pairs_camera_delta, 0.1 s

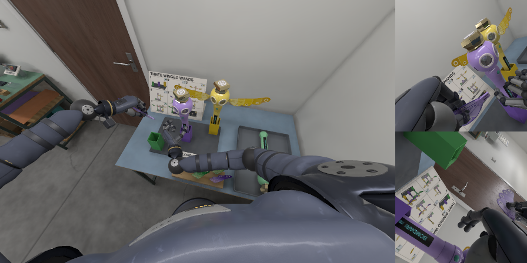R -102 -31 691, 41 -76 51, -91 -33 24, 70, tips 15 4 124, 24 89 125, 7 89 125, -10 40 66, -21 40 59. L -254 -86 627, 28 31 91, -61 79 -8, 0, tips 16 -41 123, 21 -51 126, 3 -49 125, -12 -47 121, -27 -49 109. Base. Head -16 57. Camera 811, 0 -54 -84

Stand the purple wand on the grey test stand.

R: position x=+9 y=+8 z=-11 rotation rx=-4.6 ry=+2.1 rz=-0.5 grip=-22 thumb thumb_x=+0 thumb_y=+13 thumb_z=+0 index index_x=+0 index_y=-12 index_z=+0 middle middle_x=+0 middle_y=-12 middle_z=+0 ring ring_x=+0 ring_y=+0 ring_z=+0 little little_x=+0 little_y=+0 little_z=+0 | L: position x=+4 y=-8 z=+5 rotation rx=+0.5 ry=-3.2 rz=+0.3 grip=+1 thumb thumb_x=+2 thumb_y=-33 thumb_z=-19 index index_x=-3 index_y=+25 index_z=-13 middle middle_x=+1 middle_y=+5 middle_z=-2 ring ring_x=+1 ring_y=+5 ring_z=-3 little little_x=+0 little_y=+0 little_z=+0 | base forward=+0 left=+0 turn_left=+0.0
